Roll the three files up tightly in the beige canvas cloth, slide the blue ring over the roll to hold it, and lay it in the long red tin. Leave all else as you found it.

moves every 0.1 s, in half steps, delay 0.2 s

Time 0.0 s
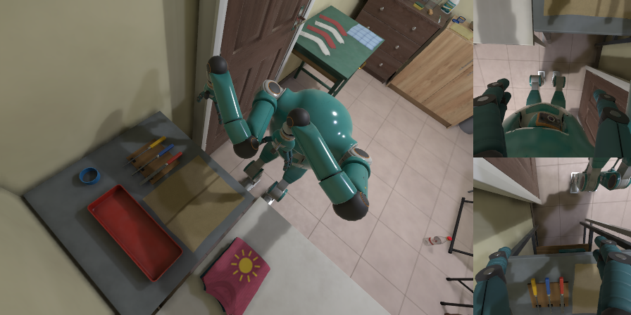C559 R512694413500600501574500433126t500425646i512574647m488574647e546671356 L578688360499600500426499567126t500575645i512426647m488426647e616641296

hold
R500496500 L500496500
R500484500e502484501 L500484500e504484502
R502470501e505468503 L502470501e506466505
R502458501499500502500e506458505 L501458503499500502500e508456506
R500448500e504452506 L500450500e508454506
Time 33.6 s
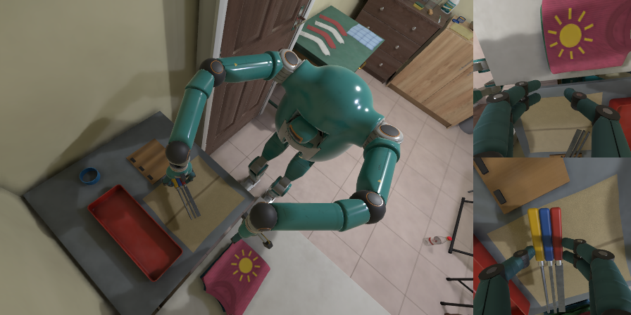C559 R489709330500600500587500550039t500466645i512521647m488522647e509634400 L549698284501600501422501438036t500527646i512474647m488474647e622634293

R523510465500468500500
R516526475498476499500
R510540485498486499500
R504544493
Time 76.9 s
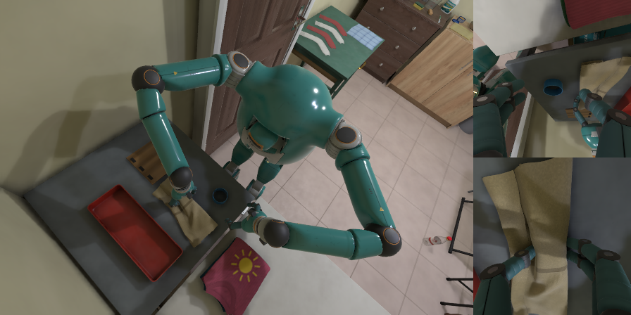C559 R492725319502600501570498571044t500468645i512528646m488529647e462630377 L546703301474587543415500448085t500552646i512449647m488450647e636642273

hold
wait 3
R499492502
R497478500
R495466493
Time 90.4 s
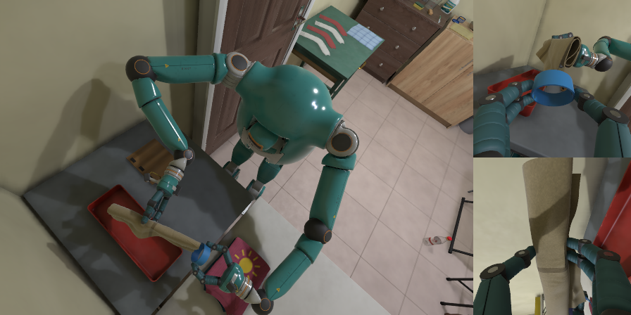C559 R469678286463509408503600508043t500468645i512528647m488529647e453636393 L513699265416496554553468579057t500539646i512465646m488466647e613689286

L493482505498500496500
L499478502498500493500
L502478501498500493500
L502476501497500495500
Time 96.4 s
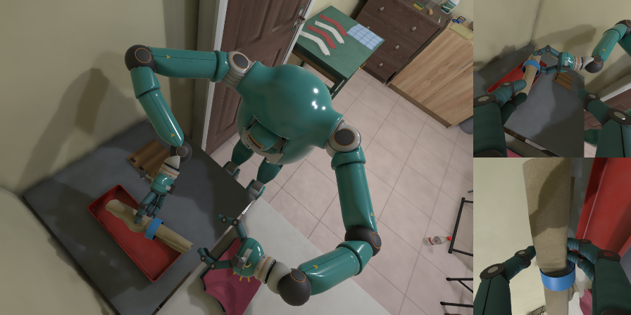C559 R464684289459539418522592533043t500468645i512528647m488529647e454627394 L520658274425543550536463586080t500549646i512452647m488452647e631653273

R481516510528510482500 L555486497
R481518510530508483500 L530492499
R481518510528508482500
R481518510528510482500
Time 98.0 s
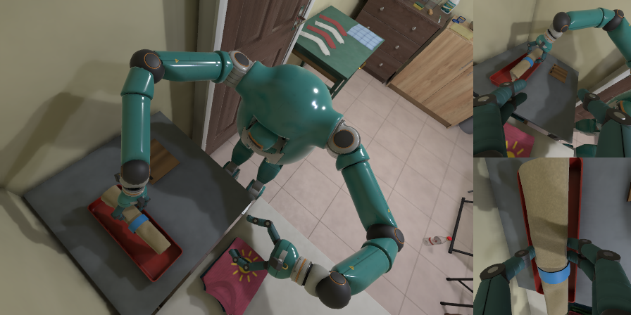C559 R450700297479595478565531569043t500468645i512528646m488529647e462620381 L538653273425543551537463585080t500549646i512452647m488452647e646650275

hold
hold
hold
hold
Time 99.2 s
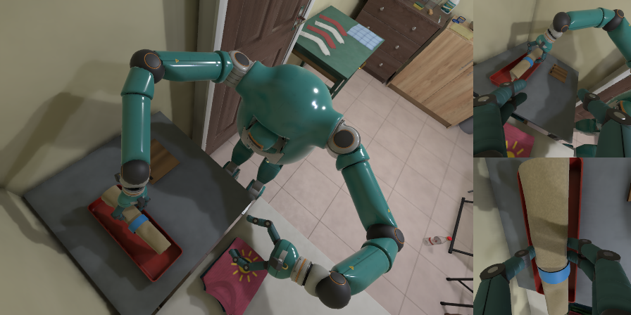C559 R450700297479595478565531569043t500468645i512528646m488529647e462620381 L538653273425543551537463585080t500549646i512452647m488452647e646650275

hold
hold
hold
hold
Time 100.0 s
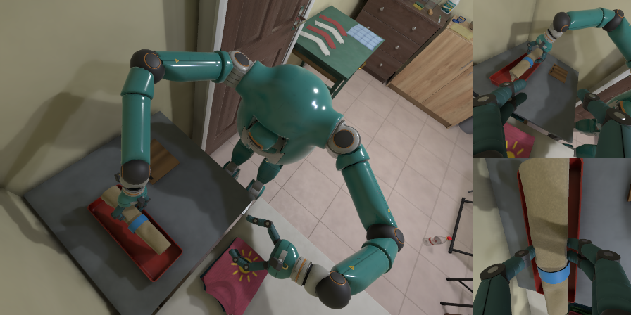C559 R450700297479595478565531569043t500468645i512528646m488529647e462620381 L538653273425543551537463585080t500549646i512452647m488452647e646650275

hold
hold
hold
hold
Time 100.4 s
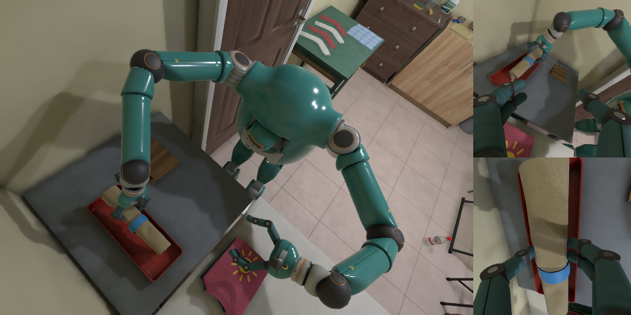C559 R450700297479595478565531569043t500468645i512528646m488529647e462620381 L538653273425543551537463585080t500549646i512452647m488452647e646650275

hold
hold
hold
hold
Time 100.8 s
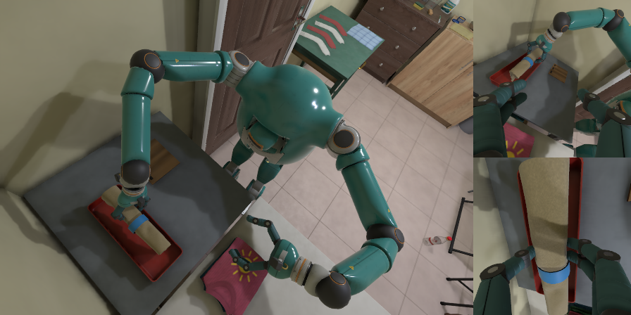C559 R450700297479595478565531569043t500468645i512528646m488529647e462620381 L538653273425543551537463585080t500549646i512452647m488452647e646650275

hold
hold
hold
hold
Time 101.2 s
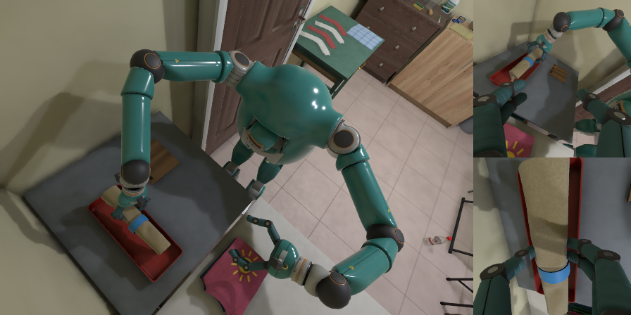C559 R450700297479595478565531569043t500468645i512528646m488529647e462620381 L538653273425543551537463585080t500549646i512452647m488452647e646650275

hold
hold
hold
hold
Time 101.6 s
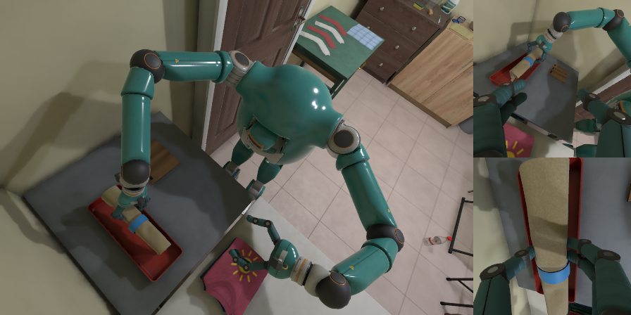C559 R450700297479595478565531569043t500468645i512528646m488529647e462620381 L538653273425543551537463585080t500549646i512452647m488452647e646650275

hold
hold
hold
hold
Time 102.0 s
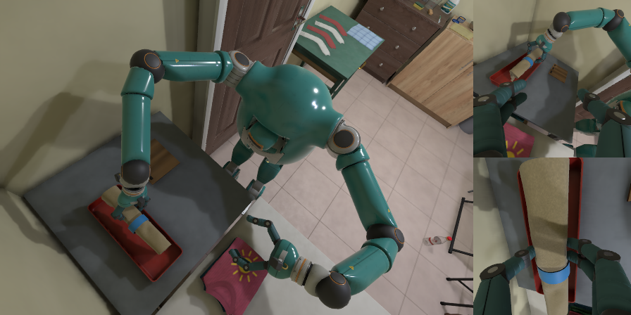C559 R450700297479595478565531569043t500468645i512528646m488529647e462620381 L538653273425543551537463585080t500549646i512452647m488452647e646650275

hold
hold
hold
hold
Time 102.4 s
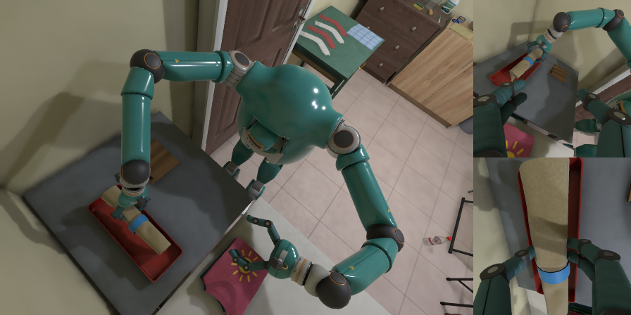C559 R450700297479595478565531569043t500468645i512528646m488529647e462620381 L538653273425543551537463585080t500549646i512452647m488452647e646650275

hold
hold
hold
hold
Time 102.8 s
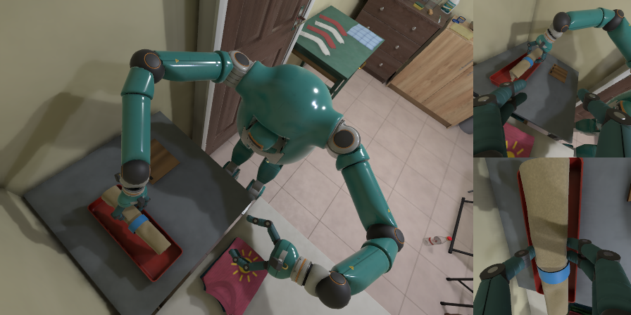C559 R450700297479595478565531569043t500468645i512528646m488529647e462620381 L538653273425543551537463585080t500549646i512452647m488452647e646650275

hold
hold
hold
hold
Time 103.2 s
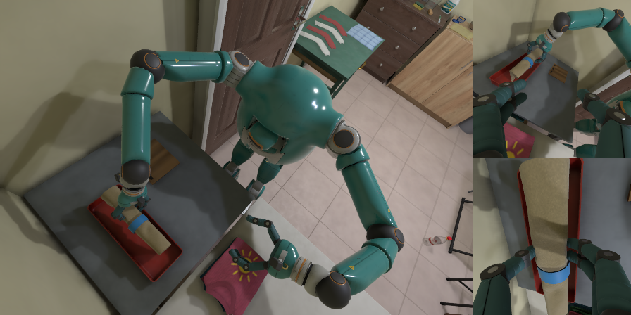C559 R450700297479595478565531569043t500468645i512528646m488529647e462620381 L538653273425543551537463585080t500549646i512452647m488452647e646650275

hold
hold
hold
hold
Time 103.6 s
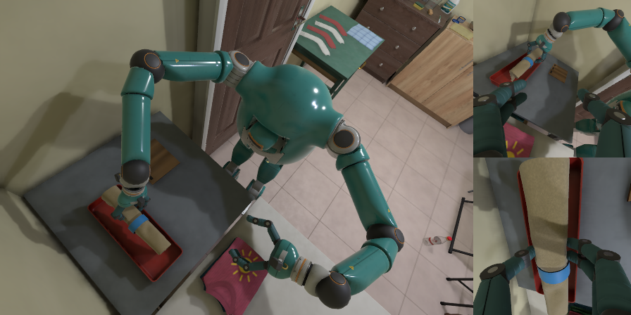C559 R450700297479595478565531569043t500468645i512528646m488529647e462620381 L538653273425543551537463585080t500549646i512452647m488452647e646650275

hold
hold
hold
hold
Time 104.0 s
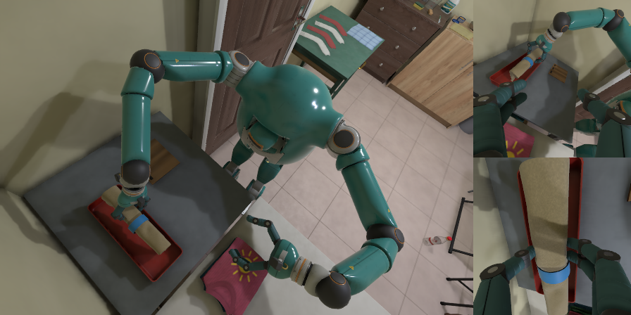C559 R450700297479595478565531569043t500468645i512528646m488529647e462620381 L538653273425543551537463585080t500549646i512452647m488452647e646650275

hold
hold
hold
hold
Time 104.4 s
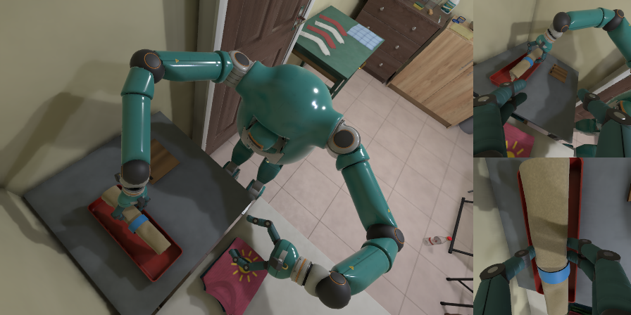C559 R450700297479595478565531569043t500468645i512528646m488529647e462620381 L538653273425543551537463585080t500549646i512452647m488452647e646650275

hold
hold
hold
hold
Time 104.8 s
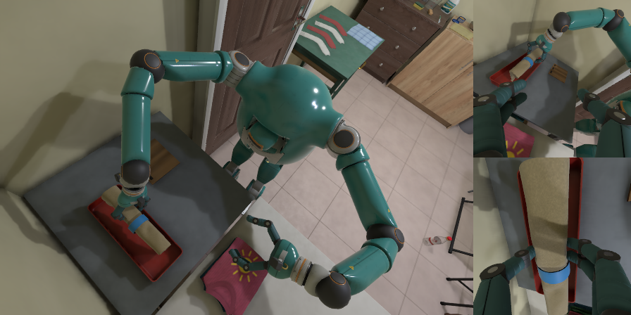C559 R450700297479595478565531569043t500468645i512528646m488529647e462620381 L538653273425543551537463585080t500549646i512452647m488452647e646650275

hold
hold
hold
hold
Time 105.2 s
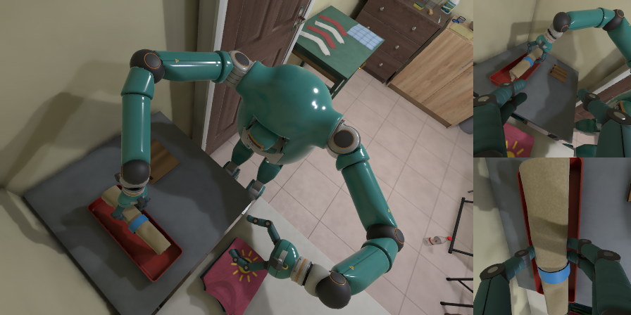C559 R450700297479595478565531569043t500468645i512528646m488529647e462620381 L538653273425543551537463585080t500549646i512452647m488452647e646650275

hold
hold
hold
hold
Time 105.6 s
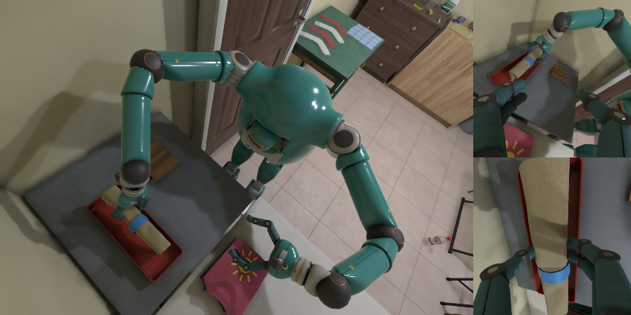C559 R450700297479595478565531569043t500468645i512528646m488529647e462620381 L538653273425543551537463585080t500549646i512452647m488452647e646650275

hold
R504518501
R510536501
R508546499
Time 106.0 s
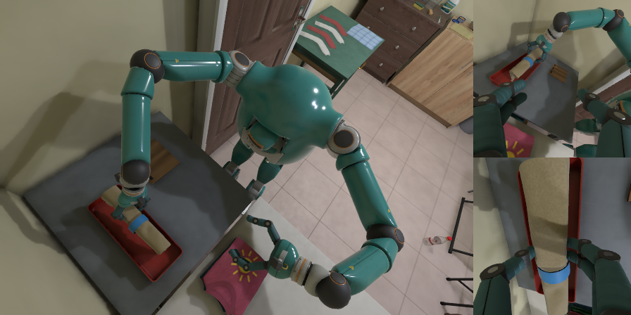C559 R450700297479595477565531569043t500468645i512528646m488529647e462621381 L538653273425543551537463585080t500549646i512452647m488452647e646650275

R504544495
R496538492
R492530488
R488526487e506516484
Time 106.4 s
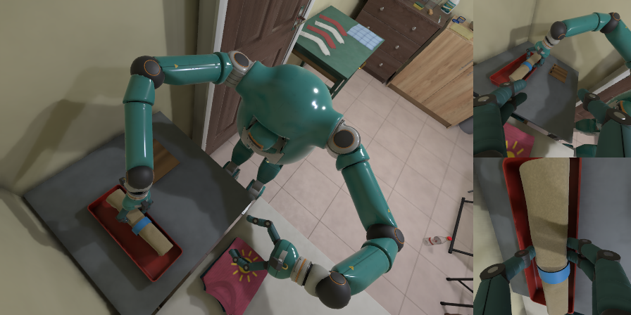C559 R452710297479595478565531569043t500468645i512528646m488529647e462626378 L538653273425543551537463585080t500549646i512452647m488452647e646650275

R486524486
R486520486
R489520488
R491520489
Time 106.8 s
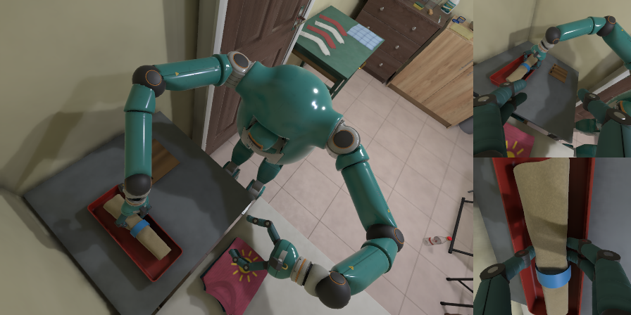C559 R449715294479595478565531569043t500468645i512528647m488529647e463630375 L538653273425543551537463585080t500549646i512452647m488452647e646651275

R489516488i500474491m500473491
R492508491t500526491i500481494m500480494
Rt500509498i500496499m500495499
R498496499t500496500i500506500m500506500
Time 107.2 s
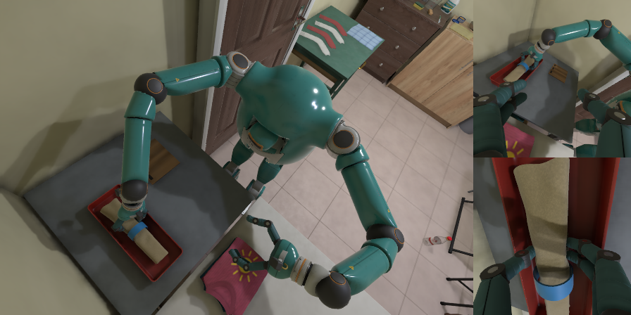C559 R447720291479595478565531569043t500468645i512528647m488529647e464634372 L538653273425543551537463585080t500549646i512452647m488452647e646651275

Rt500494500i500508500m500507500
Ri500507500m500507500
Ri500504500m500504500
Rt500499500i500501500m500501500
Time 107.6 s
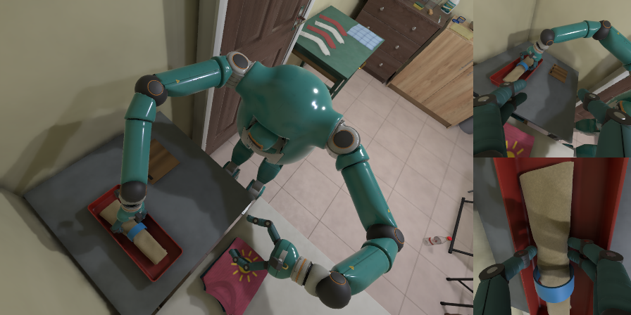C559 R446719291479595477565531569053t500464645i512534647m488534647e464634372 L538653273425543551537463585080t500549646i512452647m488452647e646651275

hold
hold
hold
R500480500
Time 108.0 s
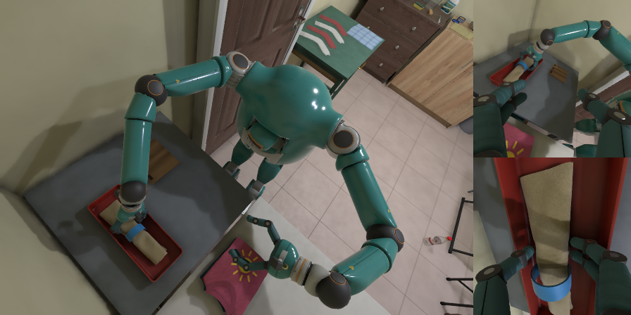C559 R446719291479595477565531569057t500463645i512536647m488536647e464634372 L538653273425543551537463585080t500549646i512452647m488452647e646651275

R500460500
R500448500
R502450501e501468508
R505448504e501464511
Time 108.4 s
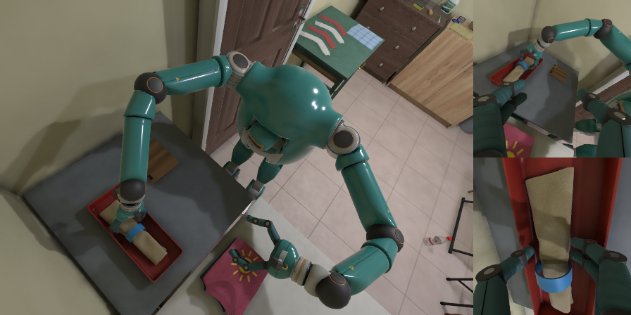C559 R446714291479595477565531569057t500463645i512536647m488536647e464630374 L538653273425543551537463585080t500549646i512452647m488452647e646651275

R509446511e497464519
R519438521e495456527
R530432533e493450536
R536424538e494444545
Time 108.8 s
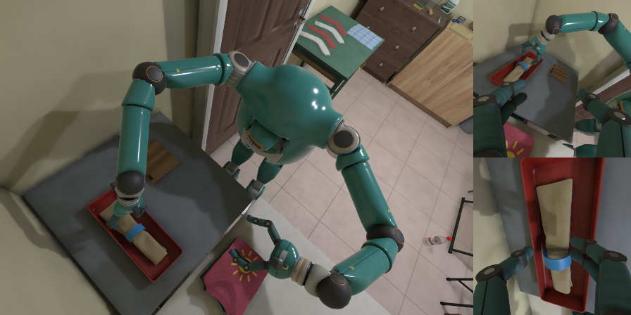C559 R448703292479595477565531569057t500463645i512536647m488536647e464624376 L538653273425543551537463585080t500549646i512452647m488452647e646650275

R539430541e497450544 Le501494498
R533440535e498460537
R525452526e500472528
R513482516e498490514
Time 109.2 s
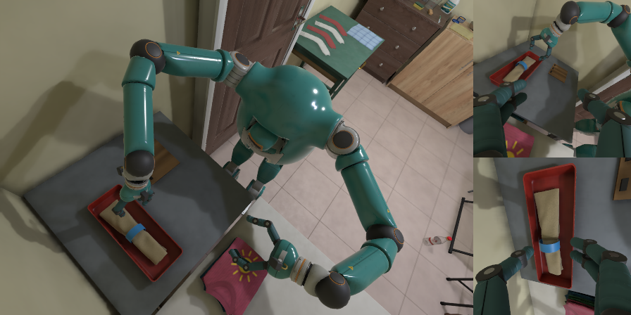C559 R456686301479595477565532569057t500463645i512536647m488536647e462611387 L538653273425543551537463585080t500549646i512452647m488452647e646649275

Re503494500
hold
hold
hold
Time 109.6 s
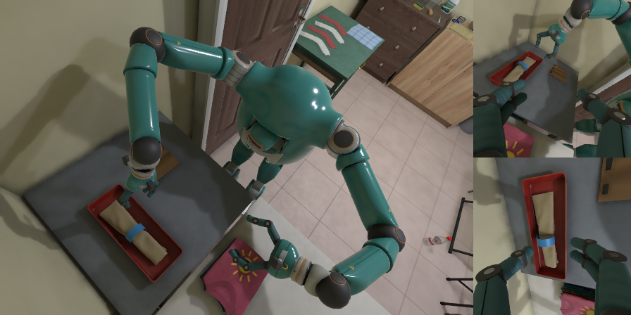C559 R458682304479595477565531569057t500463645i512536647m488536647e462609389 L538653273425543551537462585080t500549646i512452647m488452647e646650275

hold
hold
hold
hold
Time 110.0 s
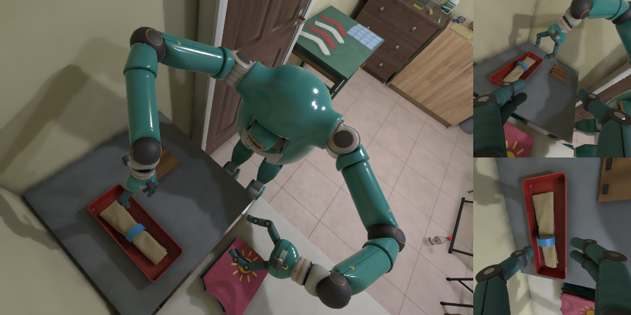C559 R458682304479595477565531569057t500463645i512536647m488536647e462609389 L538653273425543551537463585080t500549646i512452647m488452647e646650275

hold
hold
hold
hold
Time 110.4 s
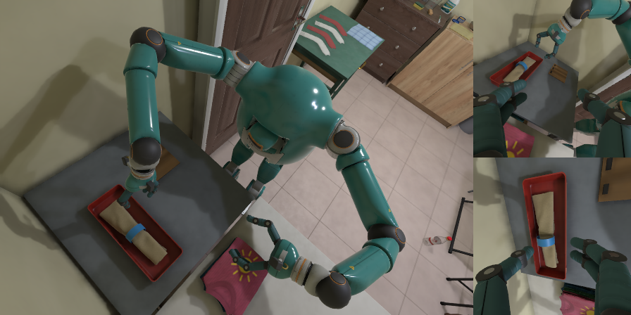C559 R458682304479595477565531569057t500463645i512536647m488536647e462609389 L538653273425543551537463585080t500549646i512452647m488452647e646650275

done
